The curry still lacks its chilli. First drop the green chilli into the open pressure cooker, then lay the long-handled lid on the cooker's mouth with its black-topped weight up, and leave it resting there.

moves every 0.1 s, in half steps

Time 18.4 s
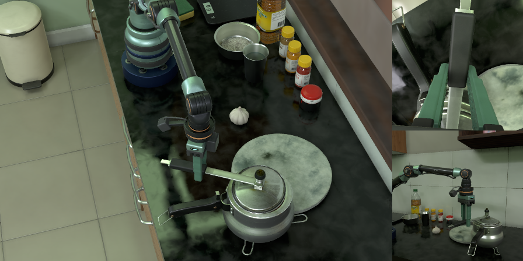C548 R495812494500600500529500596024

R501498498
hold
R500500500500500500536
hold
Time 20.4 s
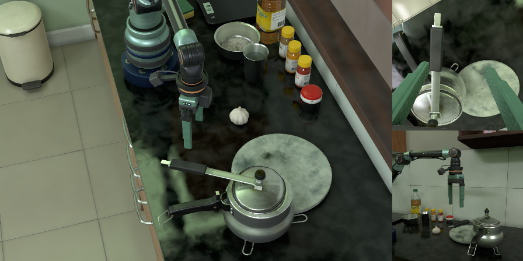C548 R492788507500600500529500596080

hold
hold
hold
hold
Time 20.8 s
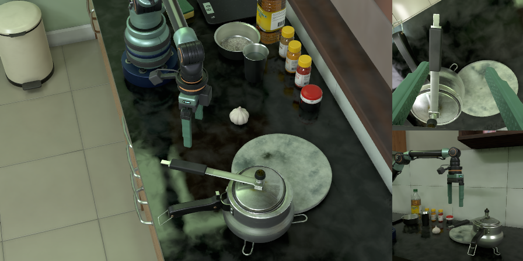C548 R492788507500600500528500596080

hold
hold
hold
hold
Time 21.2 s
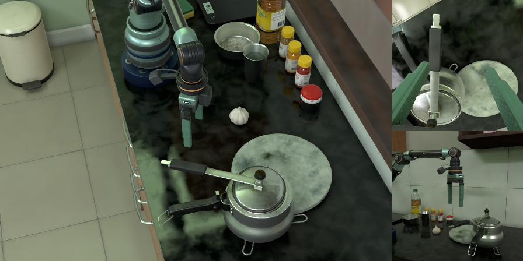C548 R492788507500600500528500596080

hold
hold
hold
hold
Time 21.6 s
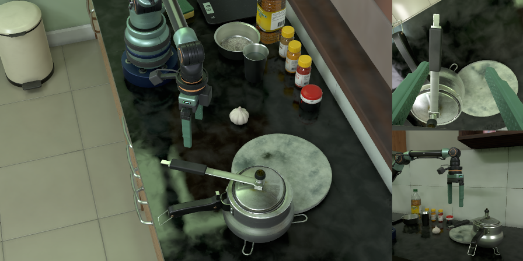C548 R492788507500600500528500596080

hold
hold
hold
hold
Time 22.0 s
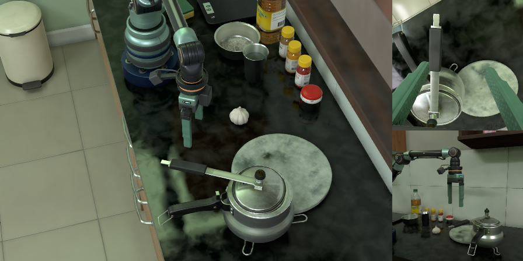C548 R492788507500600500528500596080

done
